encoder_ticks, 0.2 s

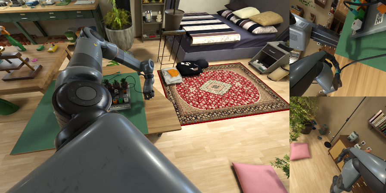R joints 135 94 -131 121 -90 106 -40, 391 -338 298, -1 0 -100, -20 -98 0, 28, tips 17 16 108, 27 77 109, 6 44 75, -13 40 67. L joints 67 77 -110 81 -31 78 3, 424 288 54, 9 -45 -89, 91 40 -11, 0, tips 17 -35 107, 25 -57 109, 6 -44 64, -13 -42 57. Torso joints 617. Base. Head 43 54. Camera 103 50 622, 42 40 -81, 68 -73 0
3585,3119,558,3429,1022,3256,1590,28,17,16,108,27,77,109,6,44,75,-13,40,67,2815,2924,801,2967,1693,2938,2087,0,17,-35,107,25,-57,109,6,-44,64,-13,-42,57,617,0,0,2048,2538,2668

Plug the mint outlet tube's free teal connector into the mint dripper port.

3584,3117,558,3428,1022,3255,1590,28,17,16,108,26,77,108,6,44,75,-13,40,67,2885,2982,781,3045,1600,2943,2207,0,19,-45,102,24,-45,102,6,-45,64,-13,-43,57,617,0,0,2048,2538,2668
